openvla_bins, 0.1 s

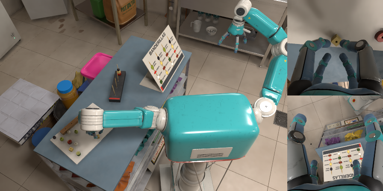R 500 -299 1330, 5 62 78, -100 6 2, 126, tips 0 -73 123, 72 0 123, 0 72 123, -72 0 123. L -290 230 1431, 6 61 79, -21 -77 61, 30, tips 0 22 123, 21 0 124, 0 -21 123, -22 0 124. Base. Camera 1313, -5 -62 -78

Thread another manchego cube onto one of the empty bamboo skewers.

128 128 128 128 128 128 255 128 128 128 128 128 128 128 128 128 128 128 128 129 132 134 128 128 128 60 128 128 128 128 128 128 128 128 128 128 128 128 128 128 128
